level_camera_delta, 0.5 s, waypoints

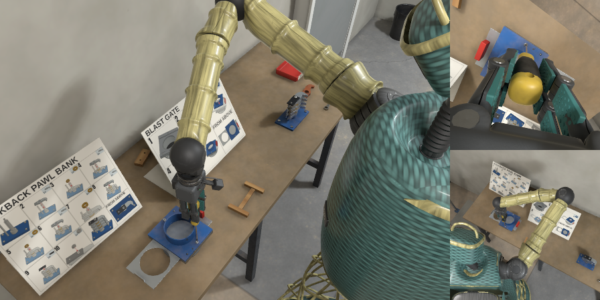R -86 931 627, 0 100 0, -36 0 -93, 31. Base. Camera 2028, 0 74 68, 100 0 0

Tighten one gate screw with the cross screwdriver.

R498500497500384501479 B500500500
